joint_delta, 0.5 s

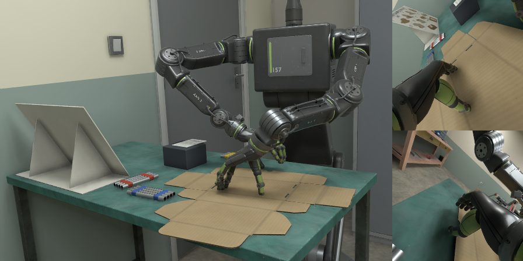R joints 87 34 -135 110 47 10 19, 328 -5 32, -1 37 -93, 2 93 37, 60, tips 15 9 124, 21 84 125, 4 84 125, -12 85 122, -28 87 109. L joints 58 2 -52 42 79 -72 -76, 552 -24 15, 3 -3 -100, 13 99 -2, 96, tips 16 11 122, 21 -106 124, 4 -107 125, -13 -107 121, -28 -104 102. Torso joints 424. Base. Camera 1549 375 399, -86 -46 -19, -46 88 -6

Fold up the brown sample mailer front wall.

R496496498491497506502501t500500500i500500500m500500500r500500500l500500500 L498484482467484501497492t502496501i500501500m503503503r500500500l501500500
